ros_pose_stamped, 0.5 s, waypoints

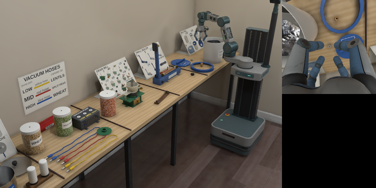R -33 -558 278, 0 1 -100, 49 -87 -1, 45, tips 0 -32 158, 32 0 158, 0 32 158, -32 0 158. Base. Camera 2952 990 1280, -70 -56 -45, -62 79 -1
pose: {position: {x: -0.0329, y: -0.5580, z: 0.2779}, orientation: {x: -0.968, y: -0.252, z: -0.002, w: 0.006}}
gripper: {position: 0.0448}
thumb: {thumb_x: 0.0000, thumb_y: -0.0320, thumb_z: 0.1580}
index: {index_x: 0.0320, index_y: 0.0000, index_z: 0.1577}
middle: {middle_x: 0.0000, middle_y: 0.0318, middle_z: 0.1576}
ring: {ring_x: -0.0317, ring_y: 0.0000, ring_z: 0.1576}
base: {forward: 0.0000, left: 0.0000, turn_left: 0.000}

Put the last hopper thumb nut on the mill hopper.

pose: {position: {x: -0.0446, y: -0.6563, z: 0.1779}, orientation: {x: -0.968, y: -0.252, z: -0.003, w: 0.000}}
gripper: {position: 0.0454}
thumb: {thumb_x: 0.0000, thumb_y: -0.0323, thumb_z: 0.1582}
index: {index_x: 0.0317, index_y: 0.0000, index_z: 0.1578}
middle: {middle_x: 0.0000, middle_y: 0.0322, middle_z: 0.1577}
ring: {ring_x: -0.0321, ring_y: 0.0000, ring_z: 0.1577}
base: {forward: -0.0004, left: 0.0000, turn_left: -0.001}
